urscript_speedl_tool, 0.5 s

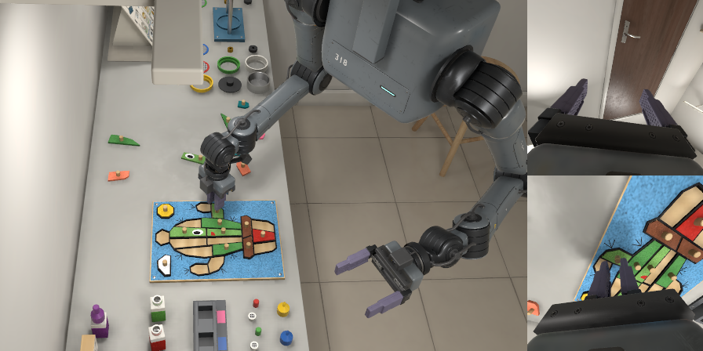R -17 1413 1120, 0 100 0, 69 0 -73, 21. L 265 1072 655, -87 3 -49, 49 0 -87, 94. Base. Camera 1470, 6 75 65, 100 -8 0

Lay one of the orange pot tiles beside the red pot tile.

speedl(in_tool([-0.078, -0.172, -0.021, -0.01, 0.00, 0.54]), a=5) # right
rq_move(199) # right
speedl(in_tool([0.000, 0.000, 0.000, 0.00, 0.00, 0.00]), a=5) # left
rq_move(0) # left
set_base([0.000, 0.000, 0.000])
